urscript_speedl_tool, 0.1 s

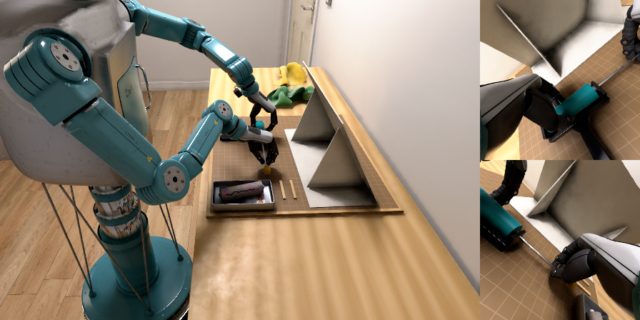R 79 596 816, 22 98 -2, 98 -21 6, 1, tips 16 39 124, 22 55 126, 4 55 125. L 77 591 998, -13 98 -12, -99 -13 -1, 29, tips 16 -24 124, 21 -67 125, 4 -68 125. Camera 638, 0 59 81, 100 0 0

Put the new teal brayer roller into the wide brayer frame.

speedl(in_tool([0.085, 0.004, -0.001, 0.00, 0.00, 0.00]), a=5) # right
rq_move(254) # right
set_thumb([0.000, 0.000, 0.000]) # right
set_index([0.000, 0.000, 0.000]) # right
set_middle([0.000, 0.000, 0.000]) # right
speedl(in_tool([0.000, 0.000, 0.000, 0.00, 0.00, 0.00]), a=5) # left
rq_move(218) # left
set_thumb([0.000, 0.000, 0.000]) # left
set_index([0.000, 0.000, 0.000]) # left
set_middle([0.000, 0.000, 0.000]) # left
